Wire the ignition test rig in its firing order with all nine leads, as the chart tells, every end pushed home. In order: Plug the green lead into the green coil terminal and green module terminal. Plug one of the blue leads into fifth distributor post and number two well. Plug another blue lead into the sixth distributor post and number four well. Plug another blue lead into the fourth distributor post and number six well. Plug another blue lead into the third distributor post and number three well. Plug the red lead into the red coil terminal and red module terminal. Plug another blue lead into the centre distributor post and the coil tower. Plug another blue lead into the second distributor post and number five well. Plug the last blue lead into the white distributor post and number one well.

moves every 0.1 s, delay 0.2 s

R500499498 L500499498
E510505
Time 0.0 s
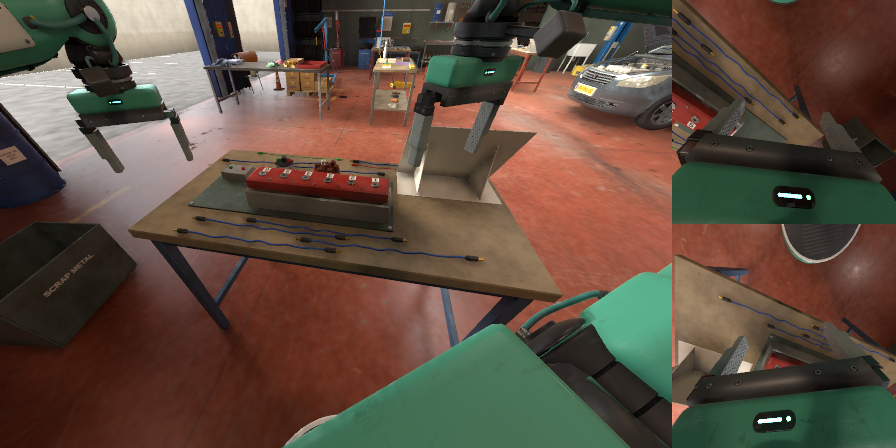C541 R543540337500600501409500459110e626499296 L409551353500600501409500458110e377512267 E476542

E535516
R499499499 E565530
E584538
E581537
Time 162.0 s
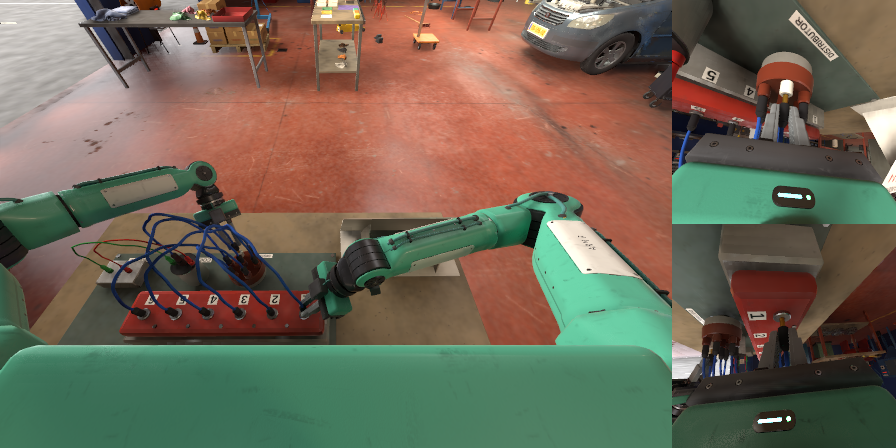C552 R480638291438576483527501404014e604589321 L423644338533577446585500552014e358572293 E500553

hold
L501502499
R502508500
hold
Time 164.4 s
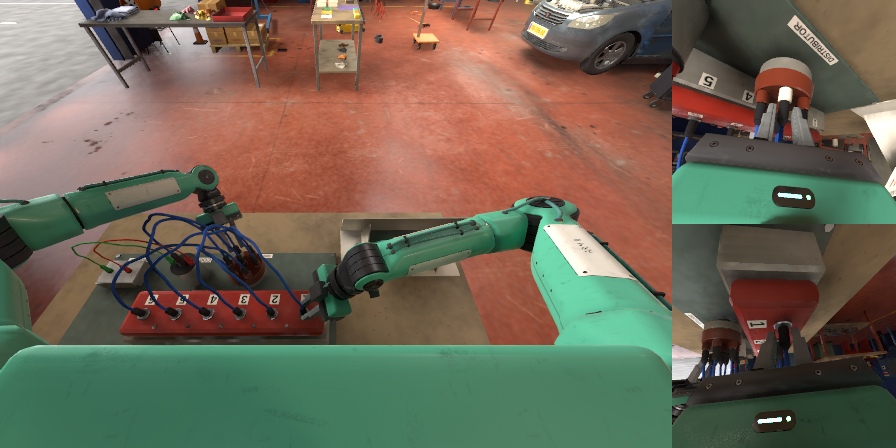C552 R480641291438577483527501404022e604591320 L423646338534577445585499552022e358573294 E500553

R519470503e518472501 L489469516501498501500e501486503
R518459503501500499500 L486460517501496501500e497482500
R514451504501499498500 L483452515502494502500e494480496
R511446505500499496500 L481448513502492502500e492480492
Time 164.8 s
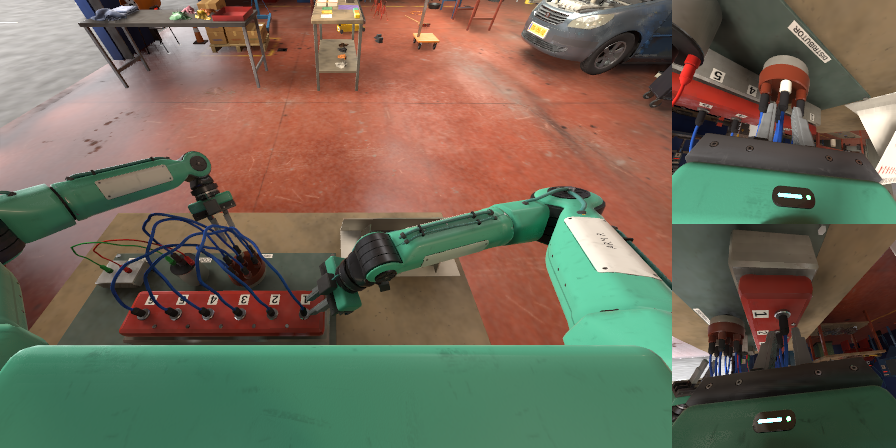C552 R486631293438577484527501404022e609585319 L419637343534577447584500554022e358569294 E500553

R510444505500499496540 L480444512502491502540e492480491
R511447505500499497540 L479444512503490502540e493480492
R514448506500499497540 L478445512503490502540
R517448504501500496520 L479447512503490502500
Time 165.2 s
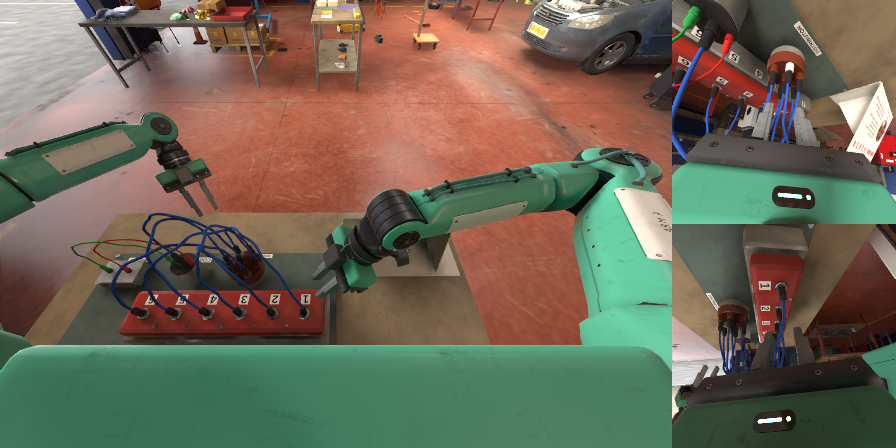C552 R491608296442580484528500404039e613565322 L411613350539580454577500564041e355560290 E500553

R517452501501500496500 L480453511502490503500
R516458500501500497500 L481459509502491503500
R514466499501500498500 L484467508502492502500e500487499
R513474499501500499500 L488474506502493502500
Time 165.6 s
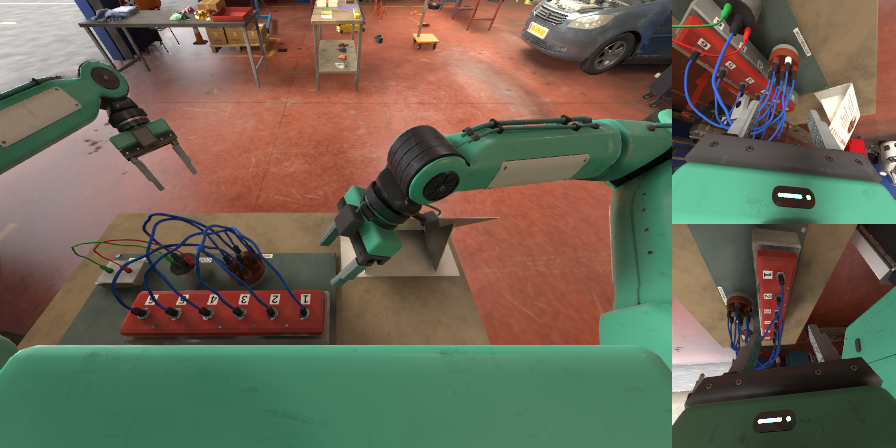C552 R497586297447583485528500404070e617549320 L401592355542583464566499575070e352553286 E500553

R509484499501500499500 L493483504501495502500
R505494499 L498492501
R501498499
hold
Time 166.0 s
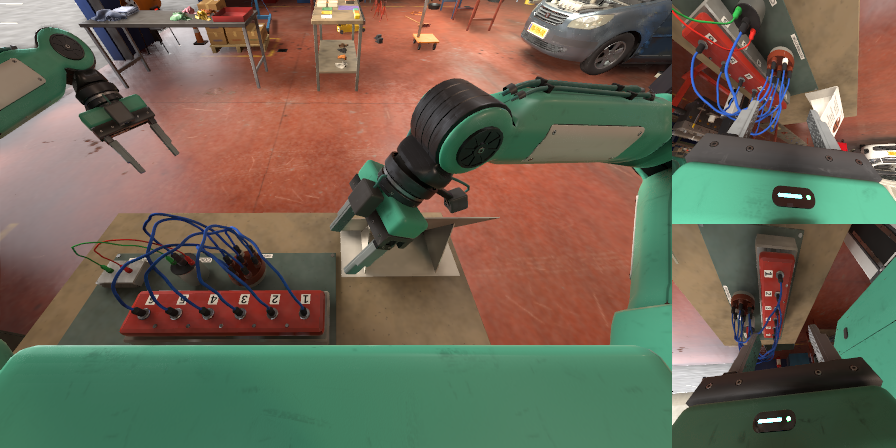C552 R502576297449585486527501404070e621543317 L396582358543585470558499581070e351549285 E500553

hold
hold
R502500498 L501499498
L501499498
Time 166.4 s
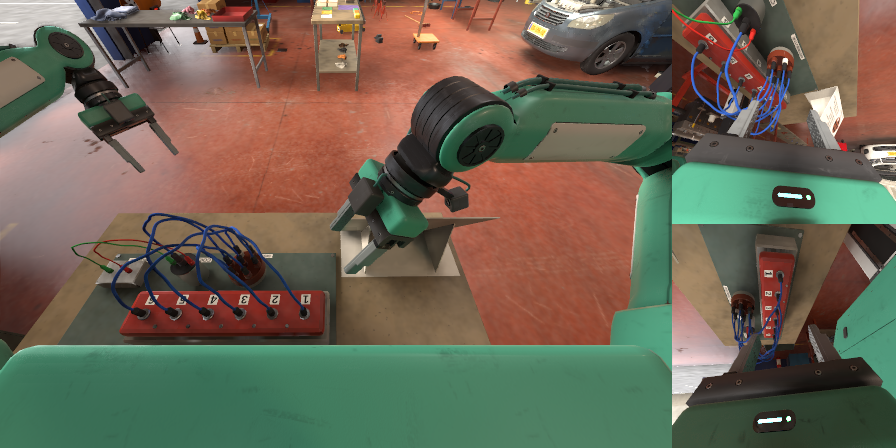C552 R502576297449585486527501404070e621542316 L396582358543585470559499581070e351549285 E500553

hold
hold
hold
hold
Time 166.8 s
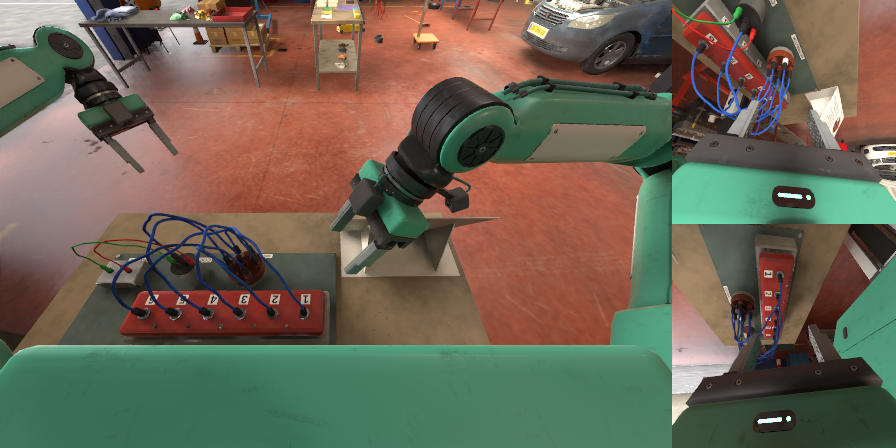C552 R502576297449585486527501404070e621542316 L395582357543585470559499581070e351549285 E500553

hold
hold
hold
hold
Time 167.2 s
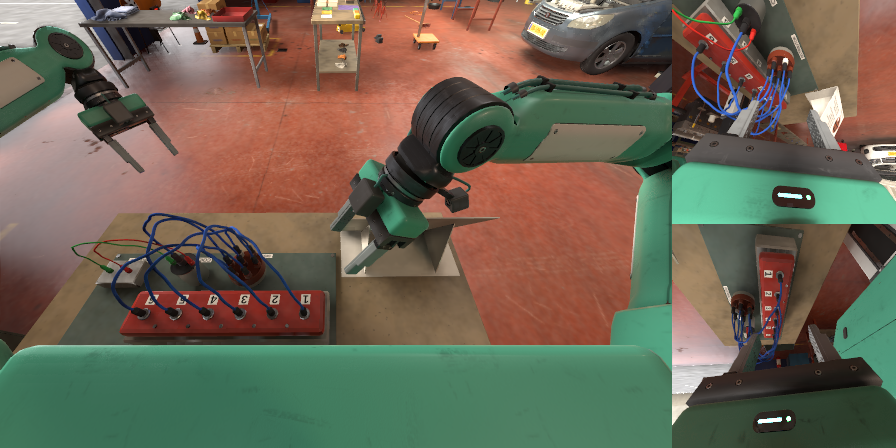C552 R502576297449585486527501404070e621542316 L395582357543585470559499581070e351549285 E500553

hold
hold
hold
hold
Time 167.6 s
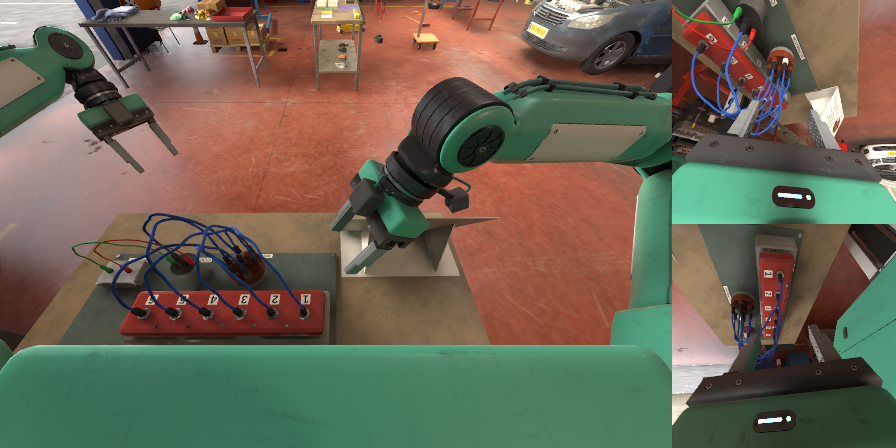C552 R502576297449585486527501404070e621543316 L395582357543585470559499581070e351549285 E500553

done
